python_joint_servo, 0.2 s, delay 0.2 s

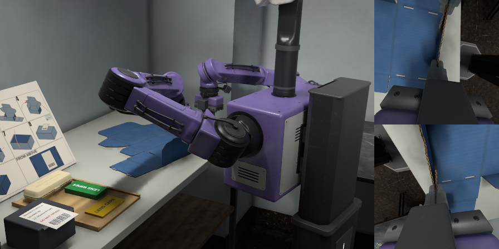R joints 89 48 102 119 -41 -125 24, 418 -139 912, 0 0 -100, 100 1 0, 6. L joints 121 33 68 114 -43 -64 -1, 416 -7 916, 0 -39 -92, -100 -1 0, 3. Torso joints 639. Base. Camera -559 1136 1475, 61 -72 -33, -76 -65 1
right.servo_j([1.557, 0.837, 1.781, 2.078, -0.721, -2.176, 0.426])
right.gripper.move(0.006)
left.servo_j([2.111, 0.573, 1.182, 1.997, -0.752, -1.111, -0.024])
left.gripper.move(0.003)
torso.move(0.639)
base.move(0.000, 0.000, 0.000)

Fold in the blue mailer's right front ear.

right.servo_j([1.556, 0.838, 1.782, 2.080, -0.715, -2.178, 0.417])
right.gripper.move(0.000)
left.servo_j([2.121, 0.564, 1.179, 1.993, -0.746, -1.122, -0.012])
left.gripper.move(0.042)
